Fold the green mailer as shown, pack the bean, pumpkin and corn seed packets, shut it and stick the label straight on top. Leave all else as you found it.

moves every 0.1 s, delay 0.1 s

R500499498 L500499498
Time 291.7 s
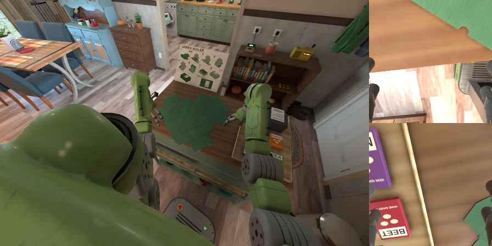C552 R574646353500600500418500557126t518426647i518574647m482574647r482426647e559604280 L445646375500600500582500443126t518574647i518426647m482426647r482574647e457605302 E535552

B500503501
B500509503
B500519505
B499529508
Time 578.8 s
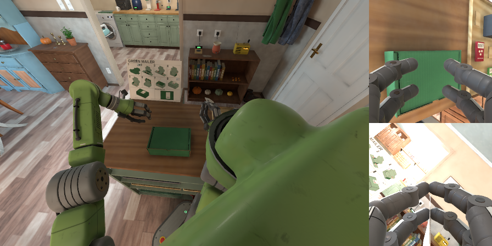C550 R523606364470463588565425491000t518492645i518505646m482506646r482493646e506640242 L447616356560576524580441491030t519523646i518477646m482478646r482523646e432585268 E455550

R469513477501475488500 L504508499496501501500
R471512479498475488500 L504508500496502501500
R473512480497475488500 L504508500497502501500
R474512481496475488500 L504508500497502501500
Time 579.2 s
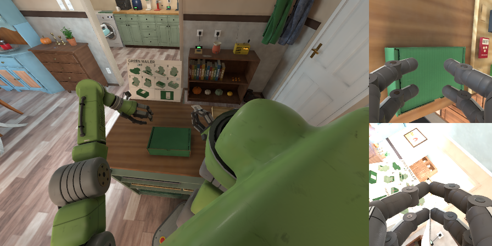C550 R510610354438470573552415509000t518492645i518505646m482506646r482493646e504641246 L449619356559579518581442492030t519523646i518477646m482478646r482523646e433584271 E455550

R474512481496475489500e511506516 L504509499496501501500e501502507
R474511481496475488500e519507521 L503508499496501501500e501503508
R474512481495475488500e521507521 L503508499497501501500
R474512482495475488500e522508522 L504508499497502501500
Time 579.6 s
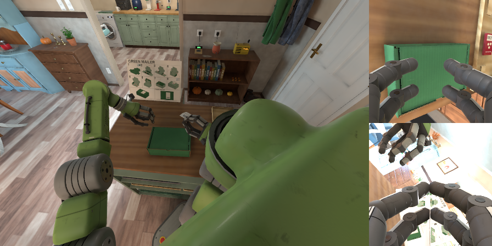C550 R498614346414484549532409527000t518492645i518505646m482506646r482493646e509643253 L450623356558580513581442494030t519523646i518477646m482478646r482523646e433584274 E455550

R473511482496475488500e521505521 L504508499496502502500
R473512481496475488500e520504522 L504508499496502502500
R473511481496476488500e518503522 L503508500497501501500
R473511482496477488500e516502523 L503508499497501501500
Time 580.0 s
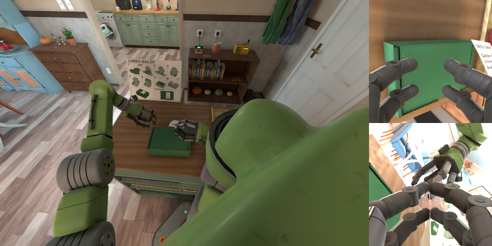C550 R487619338402500518507408539000t518492645i518505646m482506646r482493646e516645260 L452627356557582507582444495030t519523646i518477646m482478646r482523646e434582276 E455550

R481508488497483491500e512501518 L502505499e501501506
R492505495498492495500e506501511
Re502501505 L501500498500500500500
hold
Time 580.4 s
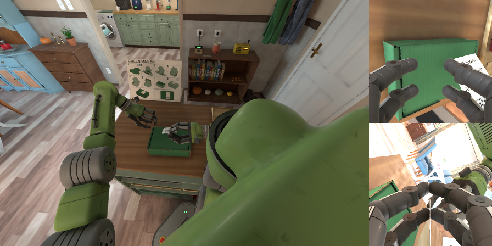C550 R480621333400510500491409542000t518492645i518505646m482506646r482493646e520645265 L452629356556583505583444496030t519523646i518477646m482478646r482523646e435582278 E455550

hold
hold
hold
L499499498
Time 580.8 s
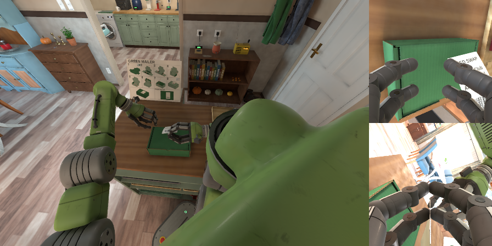C550 R480622333401510500491410542000t518492645i518505646m482506646r482493646e520646266 L453629356556583504583444496030t519523646i518477646m482478646r482523646e435582278 E455550

hold
hold
hold
R501512498500501500500 L514501501502499506500
R501523497499502499500 L528504505504499513500
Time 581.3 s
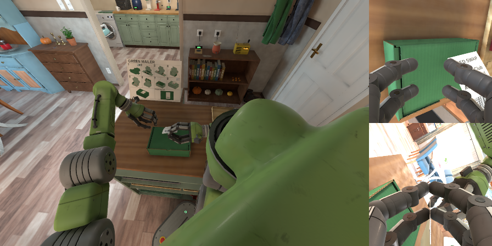C550 R480622333401510500490410542000t518492645i518505646m482506646r482493646e521646266 L452629356556583504583444496030t519523646i518477646m482478646r482523646e435582278 E455550

R502526496497503499500m500497498 L538505507505498516500
R502522495493502499500 L538504507506498516500
R501519494488502500500r500503498 L537505507506498516500
R499516493486502500500 L534507507506498517500
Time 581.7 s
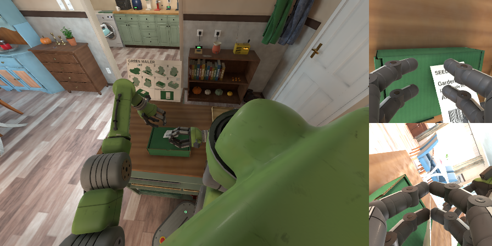C550 R481631333401511502491412546000t518492645i518505646m482506646r482493646e518646261 L465632360539591511592461495030t519523646i518477646m482478646r482523646e446587277 E455550

R499509495490501499500 L527511501504499517500
R499503497i500496499 L521515494502500517500
R500500498499500500500m500496499r500504499 L518517490501500517500
L516516491501500516500
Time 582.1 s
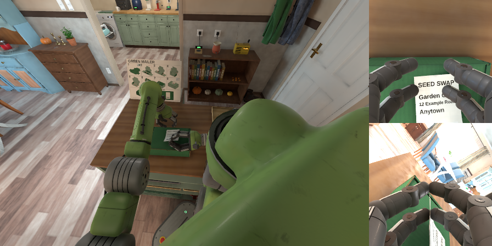C550 R480636331401512502491419558000t518492645i518505646m482506646r482493646e518645259 L475636361516597516599484494030t519523646i518477646m482478646r482523646e459591275 E455550

L510515493501500511500
R500499499 L504512496
L500512498
R499499499e500499501 L499511499e500509500
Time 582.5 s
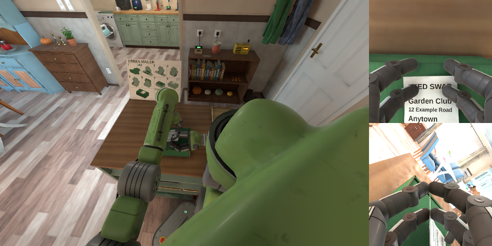C550 R480636331401511502492419559000t518492645i518505646m482506646r482493646e517645259 L479643359501598517600500494030t519523646i518477646m482478646r482523646e465595273 E455550

Re500500501 L500507499
hold
Lm500499501
Lm500499501
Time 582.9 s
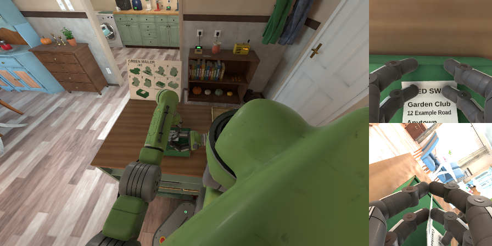C550 R480636331401512502492419559000t518492645i518505646m482506646r482493646e517645259 L479644359501598518600500494030t519523646i518477646m482478646r482523646e465597274 E455550

Lr500501501
Rt500499500i500501499m500500499r500501499
Rt500493501i500508500m500506500r500495500 Lm500499502r500501502
Rt500490501i500512501m500510501r500491501
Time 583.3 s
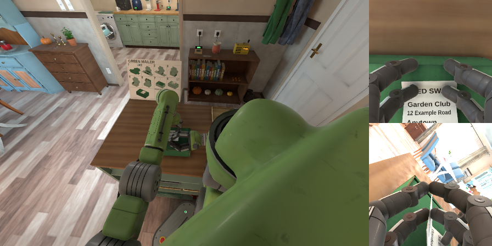C550 R480636331401511502492419559000t518491646i518506646m482506646r482492646e517645259 L479644359501598517600500494030t519523646i518477646m482478646r482523646e465597274 E455550

Ri500511501m500510501r500491501 Lm500498502
Rr500492501
Rt500499500r500494500
Ri500501500r500496500
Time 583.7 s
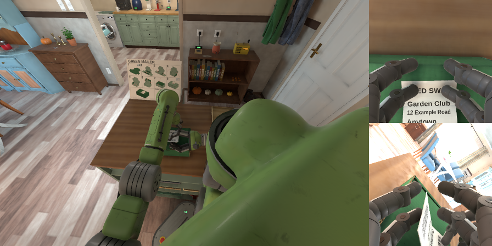C550 R480636331401511502492419559019t518482647i518517647m482516647r482483647e517645259 L479644359501598517600500494030t519523646i518477646m482477647r482522647e465596274 E455550

Lr500502501
Rt500501500i500499500
Lr500503501
Rr500501500
hold
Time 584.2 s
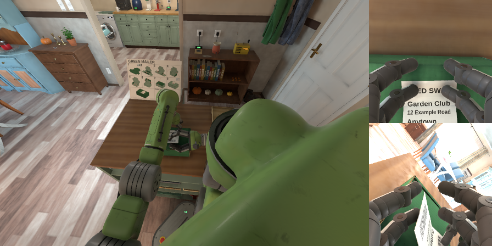C550 R480636331401511502492419559018t518483647i518517647m482517647r482481647e517645259 L479644359501598517600500494030t519523646i518477646m482478647r482522646e465596274 E455550

Lm500497501
Rr500501500
Rr500501501
Rr500502501 Lr500503502
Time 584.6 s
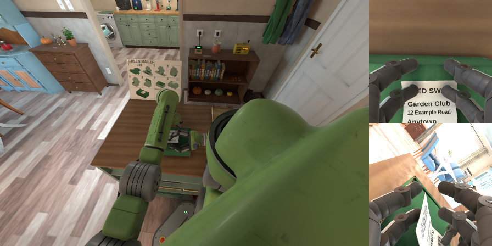C550 R480636331401511502492419559017t518483647i518517647m482517647r482482646e517645259 L479644359501598517600500494030t519523646i518477646m482477646r482522646e465596274 E455550

R499500500 Lr500504502
Rr500501500
R499500500 L499507498
Lr500505502
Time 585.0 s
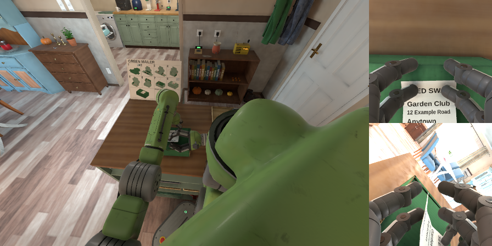C550 R480636332401511502492419559017t518483647i518517647m482517647r482485647e517645260 L479644359501598517600500494030t519523646i518477646m482477646r482522646e465597274 E455550

Rr500499500
hold
R499499497502500499500r500498500 Lm500497502r500505502
R499498493506499497500
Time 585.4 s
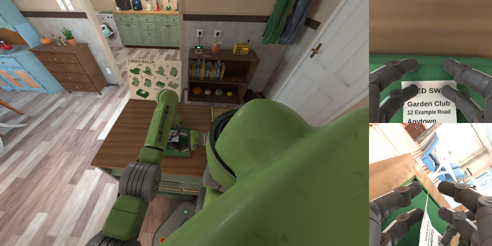C550 R480636332401512502492419559017t518483647i518517647m482517647r482484647e517645260 L479644359501598517600500494030t519523646i518477646m482477646r482522646e465597274 E455550

R499498489508499495500 Lr500506502
R499497487507499494500
R499494487506499493500r500501500 Lm500496501
R499489487506498490500r500501500
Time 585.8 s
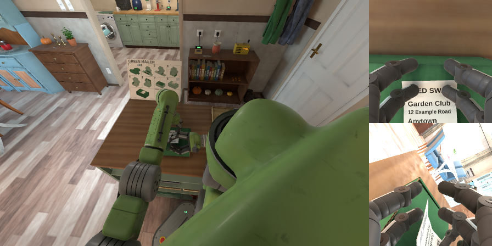C550 R480635327402518502485415550017t518483647i518517647m482517647r482483647e516644257 L479644359501598517600500494030t519523646i518477646m482478647r482523647e465597274 E455550

R499483490506498487500 Lm500495501
R498478494506498486500
R498480498504498489500
R499489499502499494500
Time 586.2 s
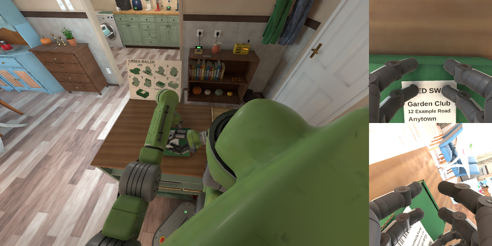C550 R480628324406535503469415543017t518483647i518517647m482517647r482484647e517643258 L479644360501598517600500494030t519523646i518477646m482478646r482522647e465597274 E455550

R500497500
Lr500506501
hold
R508498503500504500500 L500504498499500500500m500495502r500507502
R524493510500511499500e496500505 L500498497496500500500
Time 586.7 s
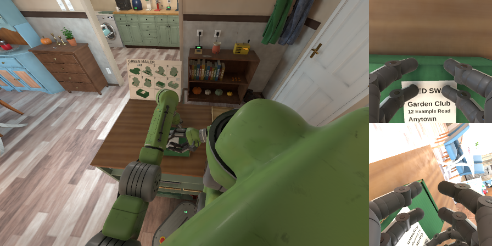C550 R480627324408538502466416542017t518483647i518517647m482517647r482484647e518643260 L479644359501598517600500494030t519523646i518477646m482478646r482523646e465597274 E455550

R535490515500515499500 L500494494494501500500m500494502
R535490515500515499500 L499493491495502500500m500497501
R533490513500514499500 L500494488496503500500m500502499r500497499
R535489512500516499500 L500497484496505501500m500504498r500495498
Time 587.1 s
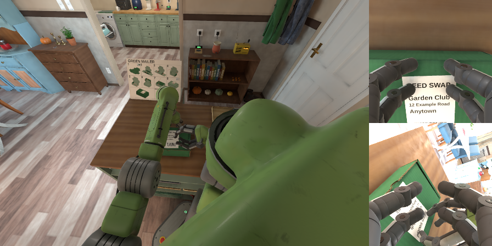C550 R491624330410539518473416548017t518483647i518517647m482517647r482484647e517642262 L479642357501599511600500493030t519523646i518477646m482473648r482529648e465593275 E455550

R539488514500517499500 L500498482496506501500
R541488516499518499500 L500500480496506500500r500497499
R542489517499518499500 L500501481496506500500m500501500
R542489518500519499500 L500501482496507501500
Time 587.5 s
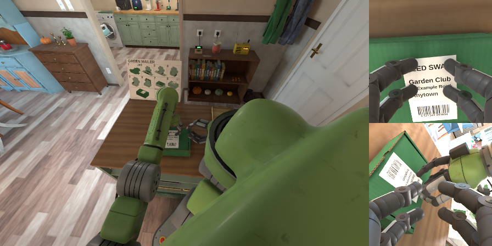C550 R507619337417540538484417553017t518483647i518517647m482517647r482484647e516636266 L479642351501600506599500486030t519523646i518477646m482476646r482524647e465594273 E455550

R540489517500518499500 L500500483496506501500
R527491510500513499500 L500504487497504500500
L500507493
R501499499 L499503495
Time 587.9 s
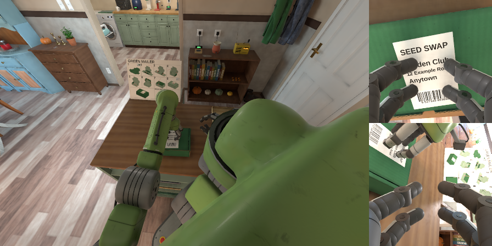C550 R522615344428542555495417556017t518483647i518517647m482517647r482484647e520637271 L479643344500600501597500478030t519523646i518477646m482477646r482524646e465595269 E455550

L499496494
L499496485
L499501476
L499507479
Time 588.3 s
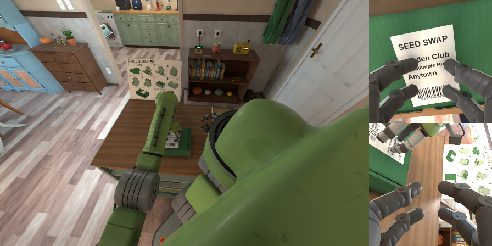C550 R522615344429542556496417556017t518483647i518517647m482517647r482484647e520637271 L479643342501600501597500477030t519523646i518477646m482477646r482523646e465597267 E455550

L499506490
R500499498 L495491498499499499500
Re500501500 L487473502500499497500e492477501
Re500502500 L473468503502497493500e482475498
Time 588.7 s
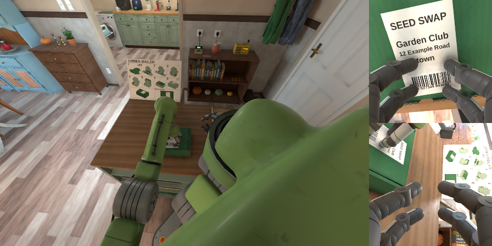C550 R522615344429542556496417556017t518483647i518517647m482517647r482484647e520637271 L478644337501600500597499478030t519523646i518477646m482477646r482523646e463599263 E455550

L460476503503495490500
L452483503504494488500
L451483504504494488500
L452484505503495488500
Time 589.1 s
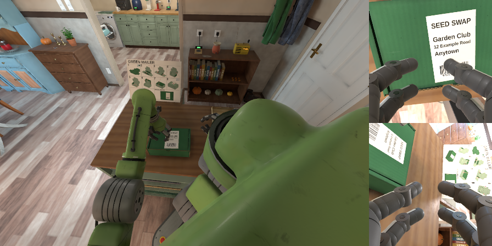C550 R522616344429542556496417556017t518483647i518517647m482517647r482484647e520638271 L464634339513599505598488483030t519523646i518477646m482477646r482523646e453593261 E455550

L453484505503495488500
L453483505504494488500
L452483504504494488500e467493502
L452483504504494488500e467493504
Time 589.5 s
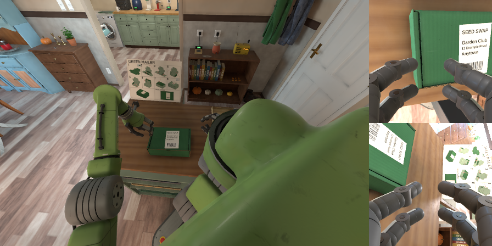C550 R522616344429542556496417556017t518483647i518517647m482517647r482484647e521638271 L445628342529595511595472490030t519523646i518477646m482477646r482523646e441589262 E455550

L454485504504495489500e468493504
L469489502503496493500e478495503
L487495500
hold
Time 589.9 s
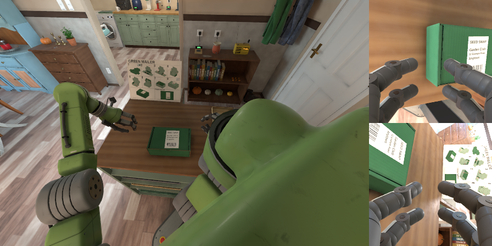C550 R523616344429542556496417556017t518483647i518517647m482517647r482484647e521638271 L429621344542589518591458495030t519523646i518477646m482477646r482523646e429586263 E455550

hold
hold
hold
R499499498
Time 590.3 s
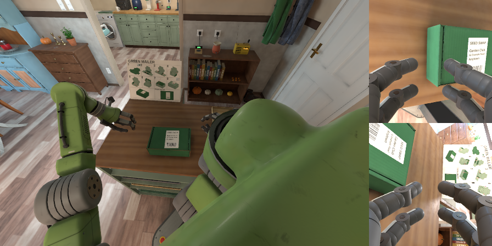C550 R522615344429542556496417556017t518483647i518517647m482517647r482484647e521638271 L428621344542589519591458495030t519523646i518477646m482477646r482523646e429586263 E455550

hold
R500499497
hold
hold
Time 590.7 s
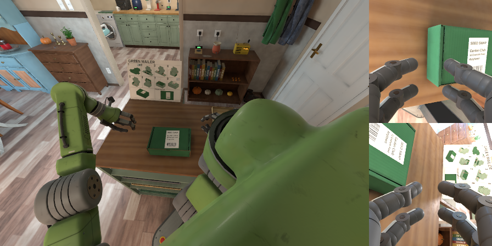C550 R522615344429542556496417556017t518483647i518517647m482517647r482484647e521638271 L428621344542589519591458495030t519523646i518477646m482477646r482523646e429586263 E455550

hold
hold
hold
hold
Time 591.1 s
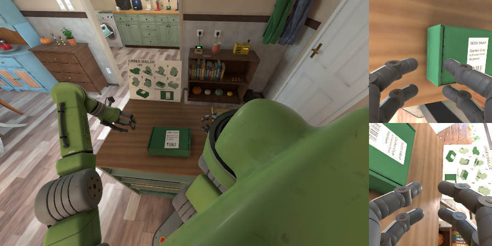C550 R522615344429542556496417556017t518483647i518517647m482517647r482484647e521638271 L428621344542589518591458495030t519523646i518477646m482477646r482523646e429586263 E455550

hold
hold
hold
hold
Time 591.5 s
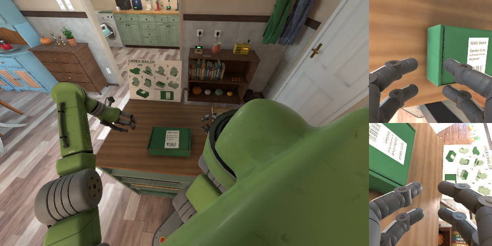C550 R522615344429542556496417556017t518483647i518517647m482517647r482484647e521638271 L428621344542589519591458495030t519523646i518477646m482477646r482523646e429586263 E455550

done
